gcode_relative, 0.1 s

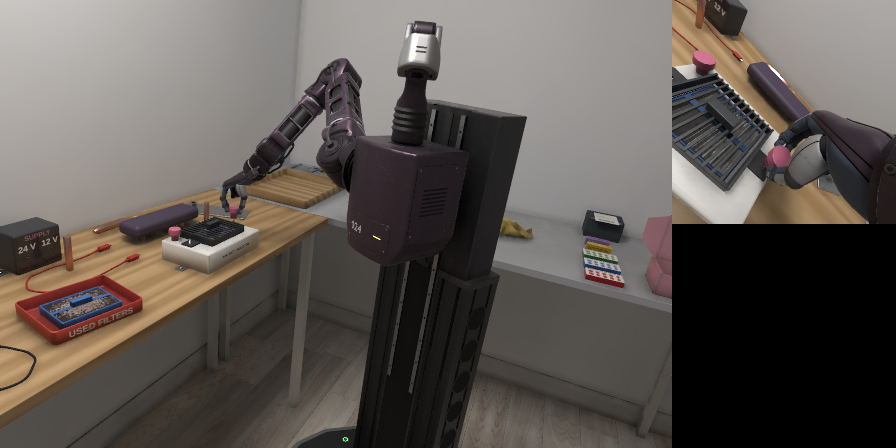R 157 -519 104, 0 0 -100, 56 -83 0, 23, tips 13 20 105, 20 55 106, 5 56 105, -8 35 48, -18 35 43. Base. Camera 708 638 543, -59 -74 -34, -80 59 11

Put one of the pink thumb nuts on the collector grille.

G91 G1 X0.4 Y0.4 Z-2.2 A0.0 B0.0 C0.0 S8.1
